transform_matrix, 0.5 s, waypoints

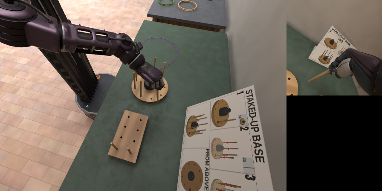R 554 -395 196, 27 -13 -96, 87 -41 29, 0, tips 12 31 104, 19 41 105, 6 46 106, -8 35 51, -18 33 46. Base. Camera 529 -703 628, -5 51 -86, 99 11 1
matrix: 0.424 0.865 0.267 0.554 0.906 -0.405 -0.126 -0.395 -0.001 0.295 -0.956 0.196; gripper: 0.000; thumb: 0.012 0.031 0.104; index: 0.019 0.041 0.105; middle: 0.006 0.046 0.106; ring: -0.008 0.035 0.051; little: -0.018 0.033 0.046
base: 0.000 0.000 0.000

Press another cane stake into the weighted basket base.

matrix: 0.223 0.939 0.260 0.600 0.975 -0.215 -0.060 -0.285 0.000 0.267 -0.964 0.191; thumb: 0.013 0.038 0.103; index: 0.019 0.043 0.105; middle: 0.005 0.042 0.104; ring: -0.009 0.035 0.051
